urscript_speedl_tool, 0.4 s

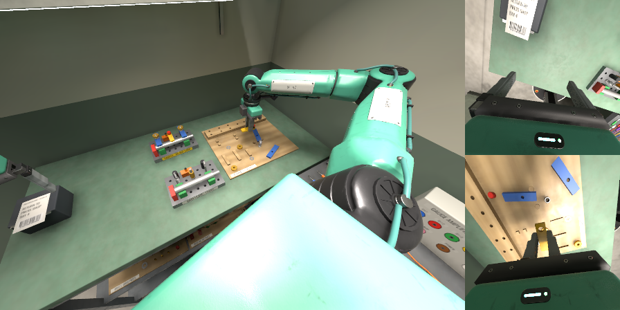R 77 449 570, 0 100 0, 35 0 -94, 19. L -511 351 162, 0 100 0, 77 0 64, 110. Base. Head -40 48. Camera 1444, 0 75 66, 100 0 0

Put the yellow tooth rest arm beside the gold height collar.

speedl(in_tool([-0.192, 0.069, 0.000, -0.01, 0.01, -1.08]), a=5) # right
rq_move(255) # right
speedl(in_tool([0.001, -0.001, 0.001, 0.00, 0.00, 0.00]), a=5) # left
rq_move(0) # left
set_base([0.000, 0.000, 0.000])
set_head([0.00, 0.00])
